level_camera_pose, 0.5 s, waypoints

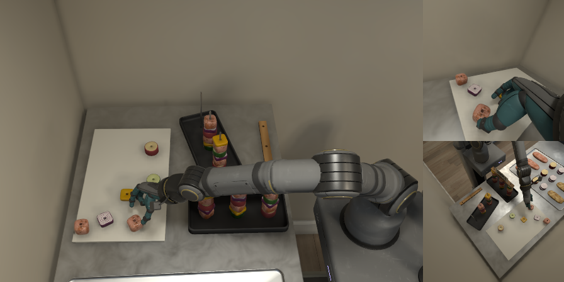R -175 986 638, -41 87 -29, -57 0 82, 32, tips 12 8 105, 12 68 106, 5 37 62. Base. Camera 1055, 1 75 66, 100 -1 0
R456746409459587471443500582032t500500500i500500500m500500500 B500500500

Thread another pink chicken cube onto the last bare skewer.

R454756408459587471442500582028t500504500
